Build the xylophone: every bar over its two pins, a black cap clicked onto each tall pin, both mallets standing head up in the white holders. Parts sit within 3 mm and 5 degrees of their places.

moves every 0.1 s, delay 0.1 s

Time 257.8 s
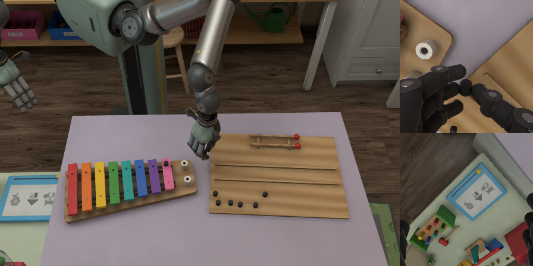C552 R343751482500600500577500437126t500425645i523574647m500574647r477574647e315665552 L496774442497600497584504555012t500514645i523490646m500485647r477490645e516672511

L446498490500518500500m500507498
L446498491500518500500t500497499
L449498492500517501500m500506498r500499500
L453500492499515501500
L466502494499509500500
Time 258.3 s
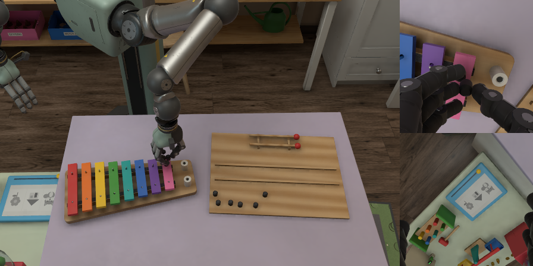C552 R343751482500600500577500437126t500425645i523574647m500574647r477574647e315665552 L465774436496600498597504523012t500515645i523489646m500485647r477489646e510676494

L477505497500504500500i500499500
L489503500
L497500501
Lm500507498
Li500501500
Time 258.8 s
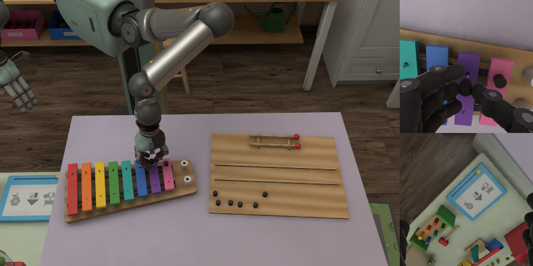C552 R343751482500600500577500437126t500425645i523574647m500574647r477574647e315665552 L459776435496600498598504519012t500515645i523489646m500485647r477489646e509678489

L500500501t500496499
L500505502500501500500
L501509504e499501497
L501507504t500497499m500506498
L501503502i500499500
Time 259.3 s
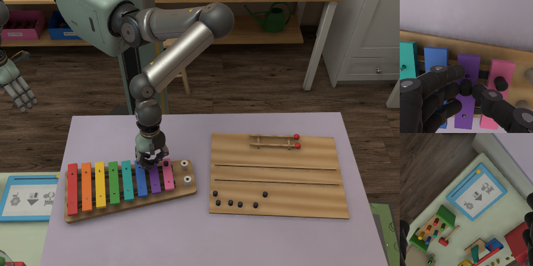C552 R343751482500600500577500437126t500425645i523574647m500574647r477574647e315665552 L459779435496600498598504518012t500515645i523489646m500485647r477489646e508679488

L500504501t500498499m500505498
L500505501
L500506501r500499500
L500505501t500496499m500506498
Lt500495498r500501500
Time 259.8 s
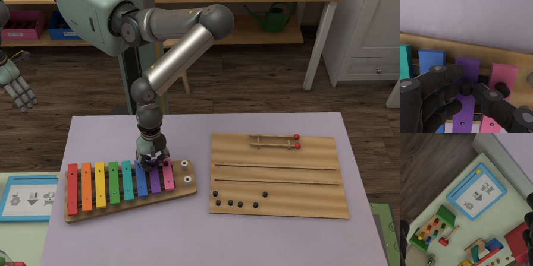C552 R343751482500600500577500437126t500425645i523574647m500574647r477574647e315665552 L459782435496600498598504518012t500515645i523489646m500486647r477488646e509680487

Lt500494498i500501500
hold
Lt500495498m500507498
Lt500497499m500505499
L500500501t500499500m500502500
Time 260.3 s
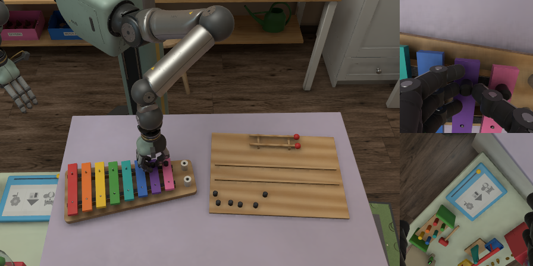C552 R343751482500600500577500437126t500425645i523574647m500574647r477574647e315665552 L459782435496600498598504518012t500515645i523489646m500485647r477490646e509680487

Lt500501500i500499500m500500499r500499500
Lm500499500
Lt500501500i500498500r500498500
Lt500502500i500498500m500499500r500498500
Lt500504500i500496500m500497500r500496500
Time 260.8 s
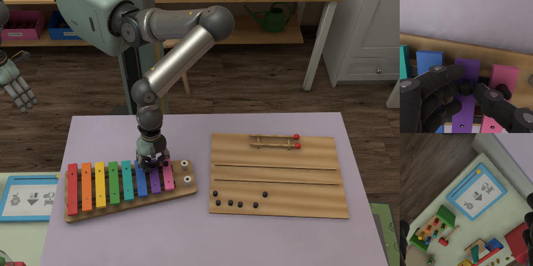C552 R343751482500600500577500437126t500425645i523574647m500574647r477574647e315665552 L459782435496600498598504518015t500516645i523488646m500484648r477488646e509680487

Lt500507499i500493500m500495499r500493500
L500497502t500505499m500496499r500493500
L500491502t500503500i500495501
L502483500t500501500r500497501
L513480494500498500500
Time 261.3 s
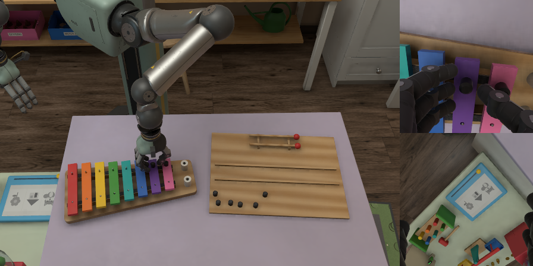C552 R343751482500600500577500437126t500425645i523574647m500574647r477574647e315665552 L460778435496600498598504519025t500522645i523481647m500479647r477480646e509679488

L525482488500495500500
L536490483500491500500m500501500
L542497479500489500500
L545500477500489500500
L546500476500489499500
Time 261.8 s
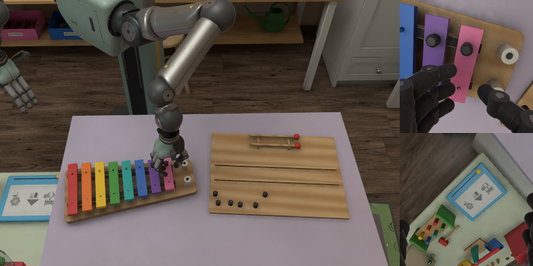C552 R343751482500600500577500437126t500425645i523574647m500574647r477574647e315665552 L479774425496600498594504534024t500522645i523480647m500480647r477480647e510677492

L546500477500489499500
L545500478500489500500
L544499478500489500500
L543501478500489499500
L540509480500490499500
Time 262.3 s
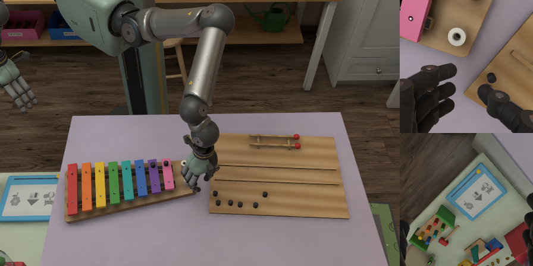C552 R343751482500600500577500437126t500425645i523574647m500574647r477574647e315665552 L506776411497600498584504554024t500522645i523480647m500480647r477480647e508681486

L531517485500493499500
L519520491
L507517497499499500500
L502509501
L500502502
